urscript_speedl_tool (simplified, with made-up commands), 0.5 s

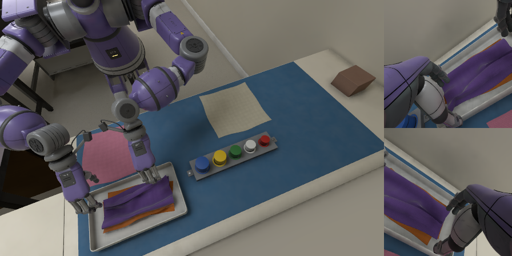R -363 578 135, 0 100 -1, 34 -1 -94, 70, tips 15 5 124, 21 89 125, 4 90 125, -12 90 122. L -202 580 211, 1 100 -1, -34 1 94, 70, tips 15 -4 124, 21 -89 126, 4 -89 125, -12 -90 122. Base. Camera 674, -7 84 53, 100 9 0

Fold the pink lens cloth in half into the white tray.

right: speedl(in_tool([-0.053, -0.164, 0.000, 0.01, -0.01, 0.04]), a=5)
right: rq_move(69)
right: set_thumb([0.000, 0.000, 0.000])
right: set_index([0.000, 0.000, 0.000])
right: set_middle([0.000, 0.000, 0.000])
right: set_ring([0.000, 0.000, 0.000])
left: speedl(in_tool([0.051, 0.144, -0.004, 0.01, -0.01, 0.04]), a=5)
left: rq_move(69)
left: set_thumb([0.000, 0.000, 0.000])
left: set_index([0.000, 0.000, 0.000])
left: set_middle([0.000, 0.000, 0.000])
left: set_ring([0.000, 0.000, 0.000])
set_base([0.000, 0.000, 0.000])
